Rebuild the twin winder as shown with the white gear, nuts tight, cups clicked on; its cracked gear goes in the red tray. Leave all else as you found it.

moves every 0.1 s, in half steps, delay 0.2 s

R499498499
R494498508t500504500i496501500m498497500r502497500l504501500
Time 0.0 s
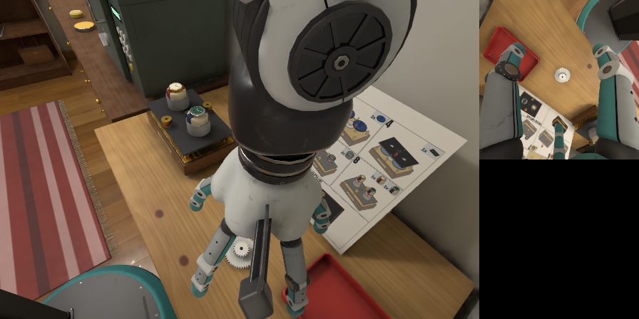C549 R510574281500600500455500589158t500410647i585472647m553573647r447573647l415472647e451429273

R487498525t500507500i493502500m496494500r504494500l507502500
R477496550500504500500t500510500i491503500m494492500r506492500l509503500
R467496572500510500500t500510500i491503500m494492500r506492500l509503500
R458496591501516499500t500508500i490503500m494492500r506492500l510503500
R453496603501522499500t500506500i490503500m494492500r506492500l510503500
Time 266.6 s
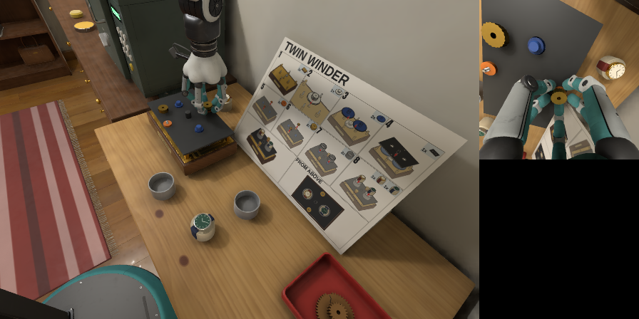C549 R483603386500600500594500534030t500477647i522492647m514519647r486519647l478493647e445463331

R499496499500394500500
R499498499500396500500
R499498499500396500500
R499498496500394500500
R499496496500394500500
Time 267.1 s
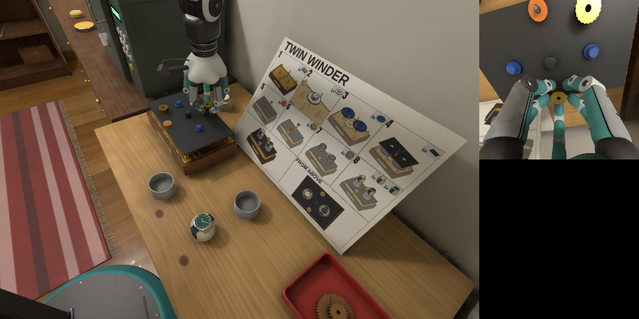C549 R483603387500600500524500597030t500477647i522492647m514519647r486519647l478493647e445463331

R500496497500396500500
R499498499500396500500
R499498499500396500500
R499498499500394500500
R500498497500394500500t500501500i499501500l501500500
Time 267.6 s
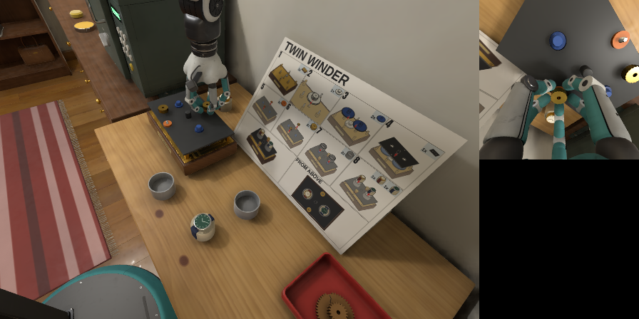C549 R483603387500600500441500581030t500477647i522492647m514519647r486519647l478493647e445463331

R499498496500396500500t500504500i496502500m498497500r502497500l504501500
R499496496500396500500t500505500i495502500m497496500r503496500l505502500
R499496499501420501500t500505500i494502500m497496500r503496500l505502500
R499498499501458501500i494502500m497496500r503496500l505502500
R499498499501486499500t500501499i498500499m498498500r501499500l501500499
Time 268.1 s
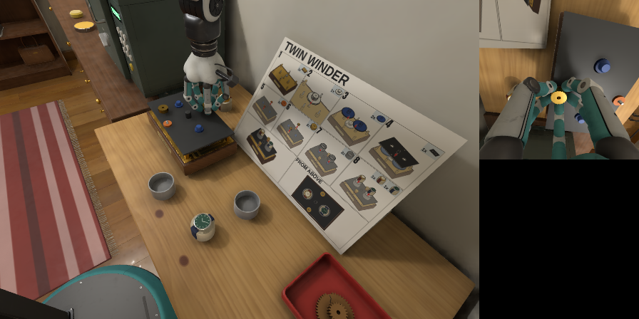C549 R484603386500600500400500503023t500480647i518494647m512516647r488516647l482494647e445463331

R497498497t500508496i490503494m495493495r505493495l509503495
R497498497500500500500t500513493i483505489m491486490r510486490l516506490
Rt500517491i478507486m488482487r513483487l521508487
Rt500517491m489483488r512484488
hold
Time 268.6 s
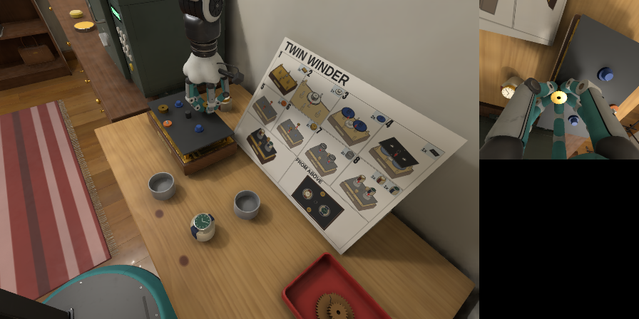C549 R483603386500600500400500497019t500482647i517495647m510514646r490514646l484494646e445463331

Rt500516491
Rr511483488
hold
R497496497500524500500
R497496497500564500500
R497496497500590500500
R497496497500596500500
R497496497500598500500
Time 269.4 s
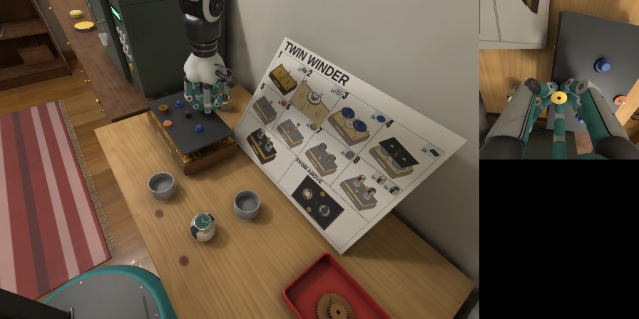C549 R484603386500600500406500535019t500482647i516494646m510514646r491515646l483495646e445463331

R497496497500598500500
R497496497500598500500i480508487m490483488r509482488l520506487
R497496497500598500500
R497496497500598500500
R499496496501598501500
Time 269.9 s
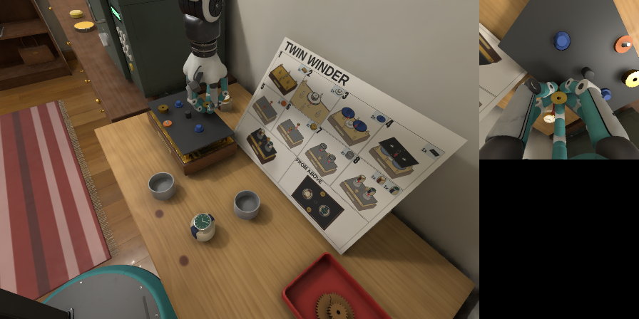C549 R483603386500600500468500595019t500482647i516494646m510514646r491515646l483495646e445463331

R499496496501598501500i481509487l521505487
R497496497500598500500
R497496497500598500500r508481488
R497496497500598500500
R497496497500592500500
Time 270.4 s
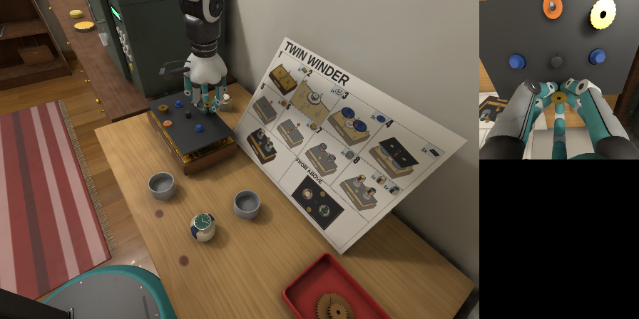C549 R484603386500600500562500579019t500482647i516495646m510514646r490515646l484495646e445463331

R497496497500584500500
R497496497500578500500
R497496497500576500500
R497496497500576500500
R497496497501576501500
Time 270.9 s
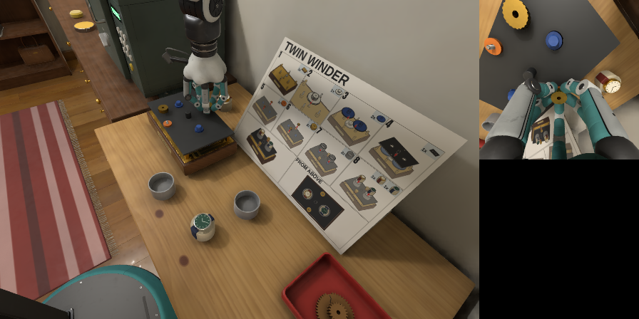C549 R484603386500600500599500516019t500482647i516495646m510514646r490514646l484495646e445463331

R497496497501576501500
R497496497500578500500
R497496497500578500500
R497496497500576500500
R497496497500576500500
